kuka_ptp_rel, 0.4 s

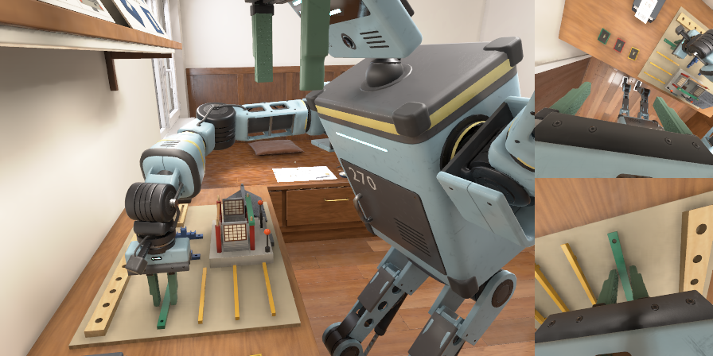R joints 119 8 -108 68 -83 74 -16, 581 -31 26, 0 0 -100, 97 -26 0, 22. L joints 166 38 -96 86 -53 115 -126, 438 229 459, 0 0 -100, 0 -100 0, 110. Torso joints 387. Base. Camera 592 573 478, -34 -88 -34, -93 37 -2

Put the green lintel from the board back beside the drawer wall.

R: PTP_REL {A1 -0.41, A2 -0.11, A3 -0.16, A4 -0.28, A5 -0.22, A6 -0.32, A7 -0.10}
